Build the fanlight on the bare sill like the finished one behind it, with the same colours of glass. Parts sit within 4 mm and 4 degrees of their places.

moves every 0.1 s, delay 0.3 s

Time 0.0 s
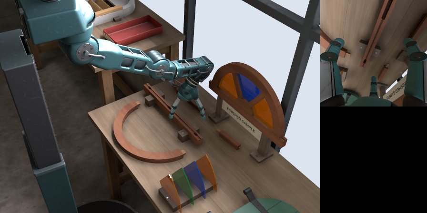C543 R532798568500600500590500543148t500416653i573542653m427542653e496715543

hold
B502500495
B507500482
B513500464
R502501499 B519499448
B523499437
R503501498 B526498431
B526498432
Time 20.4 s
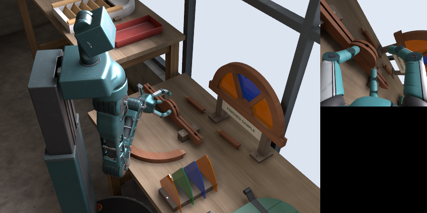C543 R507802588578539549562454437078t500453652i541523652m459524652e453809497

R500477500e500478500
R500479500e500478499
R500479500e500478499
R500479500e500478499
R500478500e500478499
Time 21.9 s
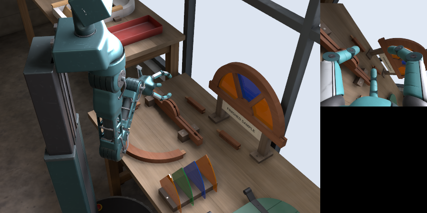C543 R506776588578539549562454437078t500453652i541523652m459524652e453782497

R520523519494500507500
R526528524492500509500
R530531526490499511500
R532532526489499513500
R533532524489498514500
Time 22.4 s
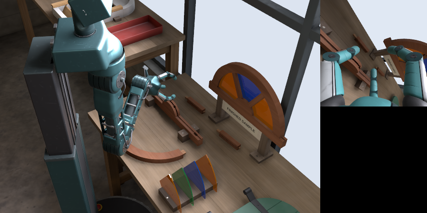C543 R513785594575549545566455440078t500453652i541523652m459524652e456782505

R529531521489498515500
R524529517489498515500
R518527514489497516500
R513525510489497516500
R514521505490498516500
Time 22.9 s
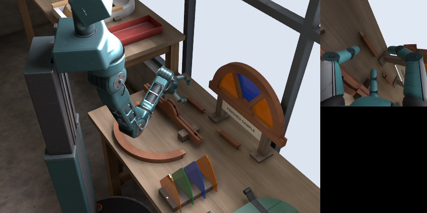C543 R527801606561570536576460450078t500453652i541523652m459524652e471778526

R517517499491499516500
R525509492491500516500
R530503487493500516500
R528502487495501512500
R520506491497501508500
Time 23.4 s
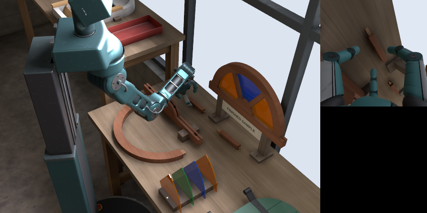C543 R535813610537590523588475459078t500453652i541523652m459524652e487768540

R511510496
R505511500
R502508501
R501504501
hold
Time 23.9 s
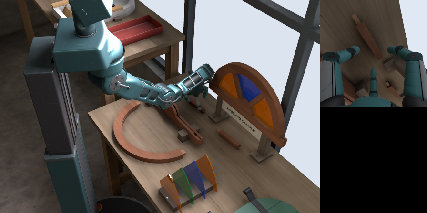C543 R547818604519597515591488460078t500453652i541523652m459524652e502756545

hold
hold
R500505501t500505500i496498500m505497500
R501511501499500500500t500510500m509495500
R502514502t500505500m504498500
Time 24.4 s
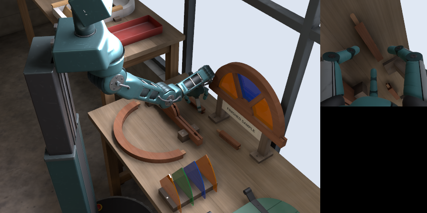C543 R547819605519597515591488460078t500453652i541523652m459524652e503755545

R503514502t500504500i496498500m504498500
R503513502t500503500i496498500m503498500
R502510501
R501506501
R501503501t500508498i490494497m510494497
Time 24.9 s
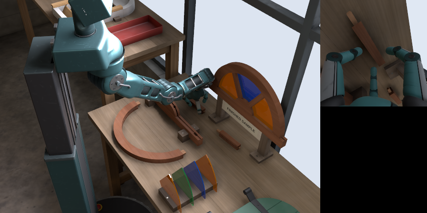C543 R548824606519597514591488460066t500460652i537521652m465520652e505752547

Rt500501500i499499500m501499500
R500500500t500498501i500500501m498501501
hold
hold
Rt500510500i491495500m509495500
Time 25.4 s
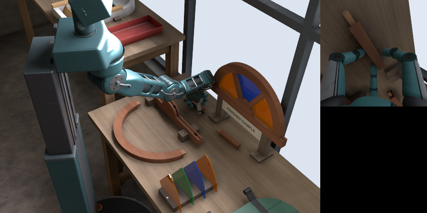C543 R549827606520597514591488460051t500466652i530517651m472516651e507749549

Rt500512500i493496502
Ri493496502m509495500
Ri492495500
Ri490494499
Ri491495498
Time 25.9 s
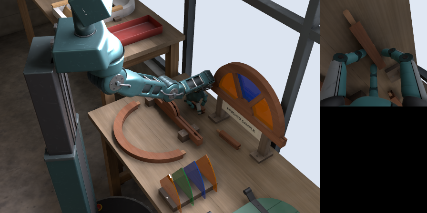C543 R549828606519597514591488460041t500472653i526515654m475514653e507749549

Ri491495498
Ri488493496m501499499
Rt500501499i487492495
Ri486492493m502499498
Rt500502499i485491493m503498499
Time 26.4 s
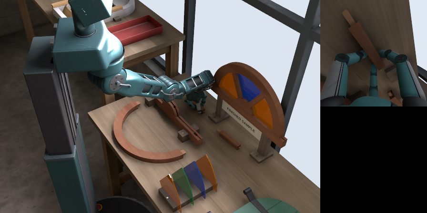C543 R549828606520597514591488460033t500474653i519511654m477513653e507749549

Rt500503499m504498499
R500499500i485492493m505497499
R500495500
R500490500500499500500
R499485501499497498500
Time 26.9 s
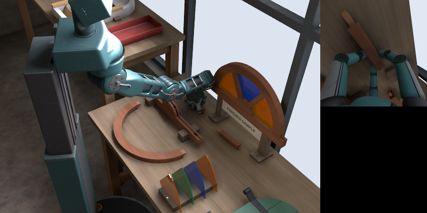C543 R549828606519597514591488460032t500474652i518510654m477513653e507749549

R497484503498495495500
R494486506496492492500
R493489508495489489500
R492491509495488487500
R492492508494488487500
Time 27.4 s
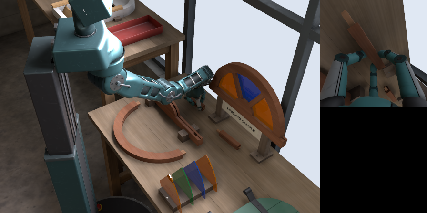C543 R548822607523596513592483465032t500474652i518510654m477513653e504752548

R492492508494487487500
R493491509494487486500
R493491509495488486500
R493491509495488486500
R493491508494488486500
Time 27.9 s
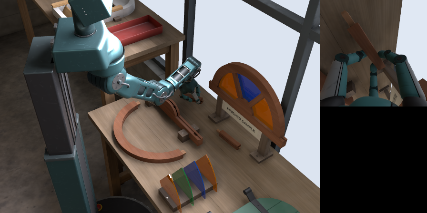C543 R544817611542590511591459489032t500474652i518510654m477513653e496756551

R493491508494488487500
R492491508495488487500
R492490508495487486500
R492489507494487486500
R492489506494488487500
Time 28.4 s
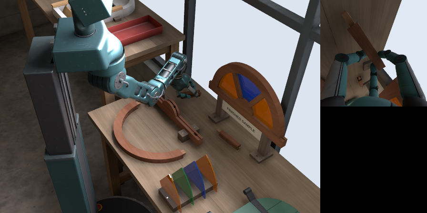C543 R541812616560578515578438513032t500474652i518510654m477513653e487760553

R490489506494488487500
R489489506494488487500
R488487505494488486500
R486486504494488486500
R484485502494488486500
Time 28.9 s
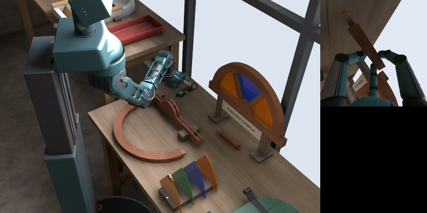C543 R537806619573564523555424535032t500474652i518510654m477513653e479763553

R483484501494488486500
R482484500494489486500
R481484498494489486500
R479483497494489486500
R478483496494489486500
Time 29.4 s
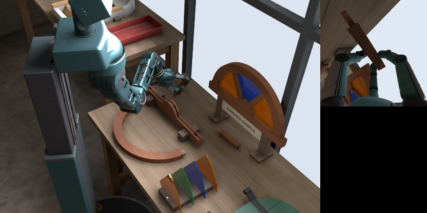C543 R529797621581547534525419553032t500474652i518510654m477513653e470768549

R477483495494489485500
R476483493494489485500
R475483492493489486500
R476484492493489486500
R476485491493489486500
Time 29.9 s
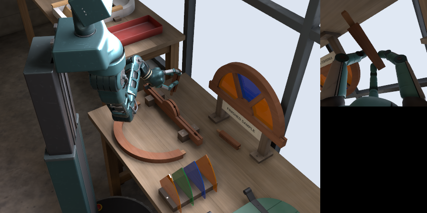C543 R518788620583530547492423564032t500474652i518510654m477513653e462773542

R476486490493489486500
R477487489494490486500
R479489488494490486500
R484493488495492489500
R489499489496494491500
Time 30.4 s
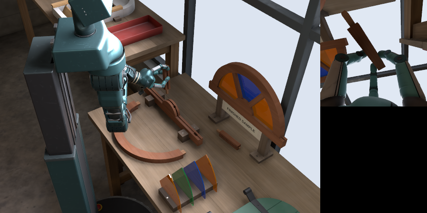C543 R505780615578517560461437568032t500474652i518510654m477513653e456778531

R496506491498497495500
R501511492499499498500
R503510495
R503507497
R502504498
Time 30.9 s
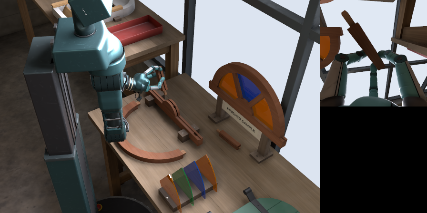C543 R499779610573510568445450567032t500474652i518510654m477513653e454781520

hold
hold
hold
R501504498
R502507496501500500500
R503509496
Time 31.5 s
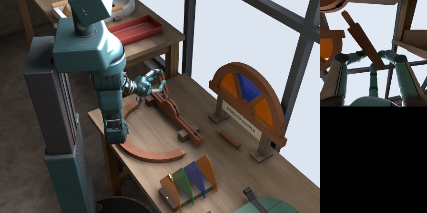C543 R500781609573510568445450567032t500474652i518510654m477513653e455781517

R503507496
R502506497
R501504498
hold
hold
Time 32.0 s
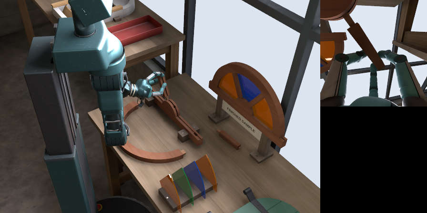C543 R501785607573509568445449566032t500474652i518510654m477513653e455782515

hold
R501503498
R502506497
R502508496
R502508496
R502506497
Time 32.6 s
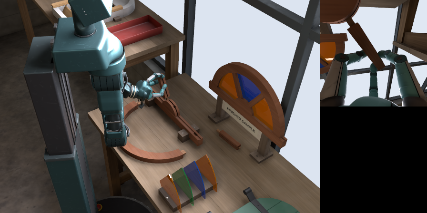C543 R502786606573509568445449566032t500474652i518510654m477513653e455782514

R501504498
hold
hold
hold
hold
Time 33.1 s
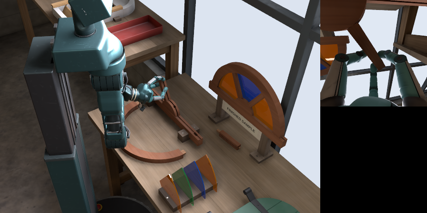C543 R503789605573509568445449566032t500474652i518510654m477513653e455782512

Rt500486500i508505500m491505500
Rt500488499i507504499m492505499
Rt500489498
Rt500491499i509505500m491505500
Rt500497500i510506500m495503500
Rt500500501m498501500
Rt500503501
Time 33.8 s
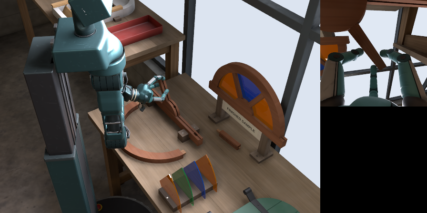C543 R503789605573509568445449566050t500462651i524514653m470517652e455782512

hold
hold
hold
R494499494
R488498488
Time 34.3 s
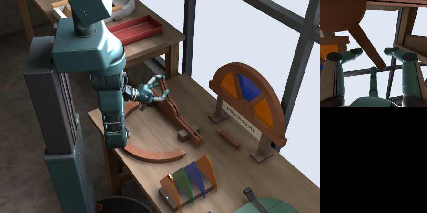C543 R503789605573509568445449566061t500461652i534519653m466519652e455782512

R483498484
R483498481499500500500
R493499480495499502500
R507500479490498504500
R520502480486497506500
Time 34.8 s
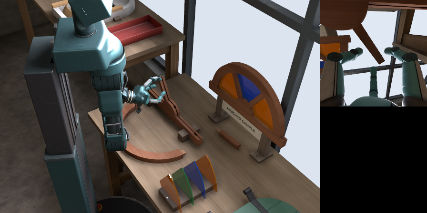C543 R498789601573509568445449566061t500461652i534520653m466519652e455782508

R526503481484496506500
R529503482483495506500
R529503483482494506500
R530504485482494507500
R531505487482494506500
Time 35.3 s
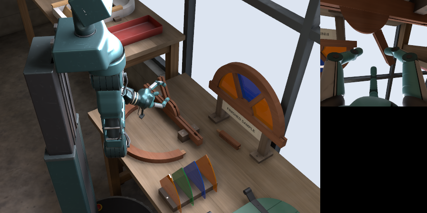C543 R504790589568530567445460573061t500461652i534520653m466519652e456782500

R533507488482494506500
R534508488482494506500
R535510487482494507500
R537512485482493507500
R537514483483493507500
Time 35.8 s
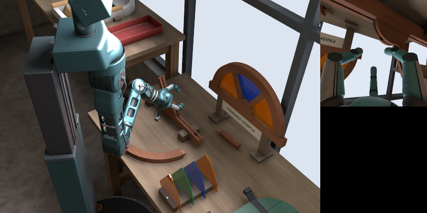C543 R519793582556556561441476577061t500461652i534520653m466519652e456782503

R536515481483493507500
R536517479483492507500
R535518478484491508500
R536519478485491508500
R536518479485491508500
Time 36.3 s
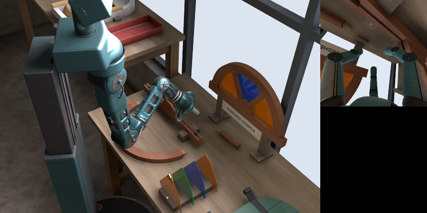C543 R539801573539581544432493573061t500461652i534520653m466519652e464781514

R537515482485490508500
R539512484485489508500
R540508484486489508500
R540504485486488507500
R540501486487488507500
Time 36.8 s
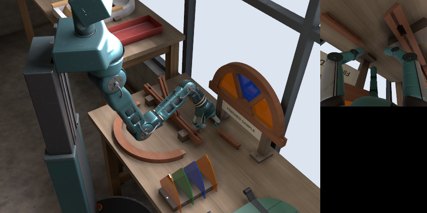C543 R558811562519595525420500561061t500461652i534520653m466519652e479777521

R539501487488488507500
R532506489490490505500
R522512492493493503500
R510516495496497501500
R503515498499499500500
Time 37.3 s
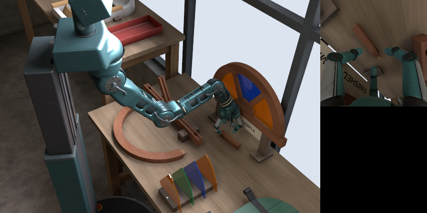C543 R578813554502600505409500542061t500461652i534520653m466519652e501765528

R499511500
R499506501
hold
hold
R500500500
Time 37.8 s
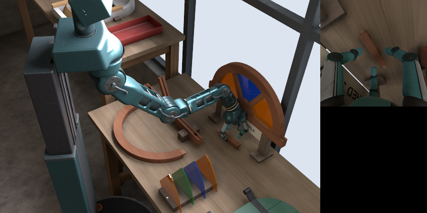C543 R582819552500600500407500538061t500461652i534520653m466519652e507761529

hold
R500501500
R501506500
R501513501
R501517501
R500517501
R500512500
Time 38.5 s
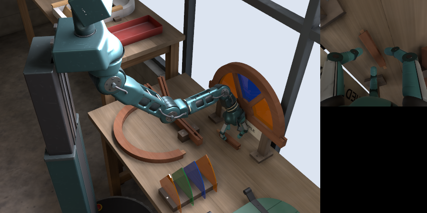C543 R582821552500600500407500538061t500461652i534520653m466519652e507761529

R500507500
hold
hold
hold
Rt500514500i492496501m509495500
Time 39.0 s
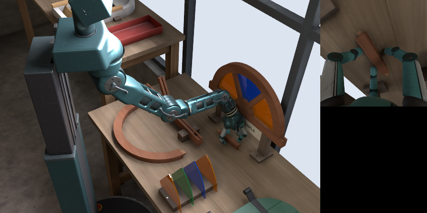C543 R582828553500600500407500538061t500461652i534520653m466519652e508760530

Ri493496502m509495501
Rt500511500i493496501m509495500
Ri491495500m506497500
Ri490494499
Ri490494499
Ri491495498
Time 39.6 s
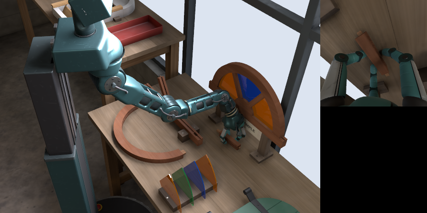C543 R582828553500600500407500538044t500473652i528516654m473515653e508760530

Ri489494497
Ri489493496m502499499
hold
Rm503498499
Rt500501500m504498499
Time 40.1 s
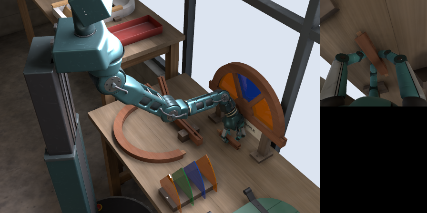C543 R582828553500600500407500538032t500474653i519511654m477513653e508760530

R500499500t500502500m505497499
R500492500
R499485500500500499500
R494484500499499496500
R487488500499498492500
R479493499498498487500
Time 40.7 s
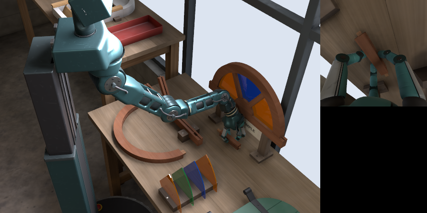C543 R582828553500600500407500538032t500474653i518511655m478513653e508760530

R474496498498498483500
R472495499498497482500
R474492500498496481500
R477489502499496481500
R479487505500495482500
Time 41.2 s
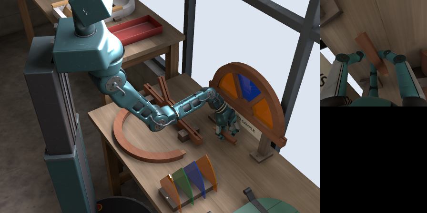C543 R575821552518598498408517535032t500474653i518511655m478513653e492771526

R483485510500494482500
R486484514499493482500
R487484518500492483500
R487484520500492483500
R487486519500491483500
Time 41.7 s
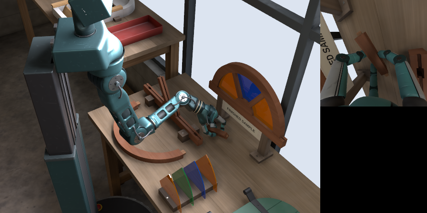C543 R564815554550587500417548527032t500474653i518511655m478513653e471780517

R485486518500491483500
R483487516500491484500
R481487513501490484500
R479487509501490483500
R477486505501490483500
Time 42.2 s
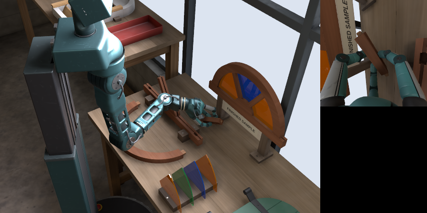C543 R558806564573567509432572516032t500474653i518511655m478513653e462782511

R476485504500489484500
R475485502500489484500
R475483502500489484500
R475482501500490484500
R475480502501490484500
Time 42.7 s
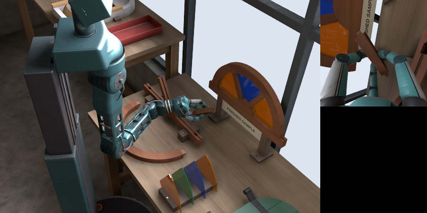C543 R547798569587543524454589506031t500474653i518511655m478513653e454782500

R475480503501489484500
R474481504500489484500
R474485505500490485500
R477492508500492488500
R481501509500494491500
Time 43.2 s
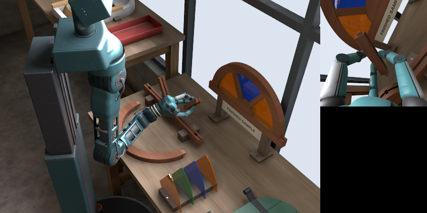C543 R534788571589518541481598500031t500474653i518511655m478513653e448781490

R488508509
R494511508500499498500
R497510506
R498507503
R499504501
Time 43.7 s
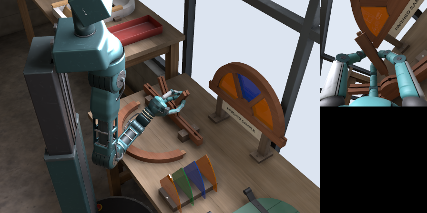C543 R522785574585501552499600499031t500474653i518511655m478513653e448780487

hold
hold
hold
R500501501500501501500
R499503502500502501500
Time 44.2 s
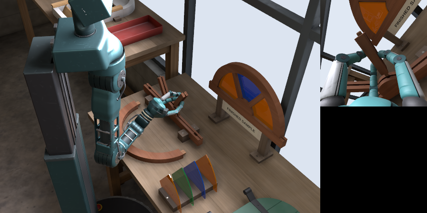C543 R521788576585500553500600499031t500474653i518511655m478513653e450781489

R499504502500502501500
R499505502500502501500
R498506503
R498507504
R498508504
R497508505
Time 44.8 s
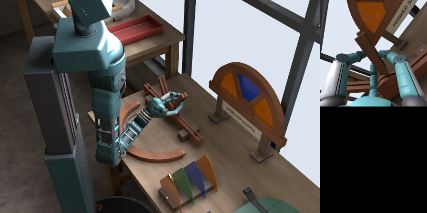C543 R521789577586502550498600499031t500474653i518511655m478513653e451781490

R497508504
R497508504
R498506503
R499504502
hold
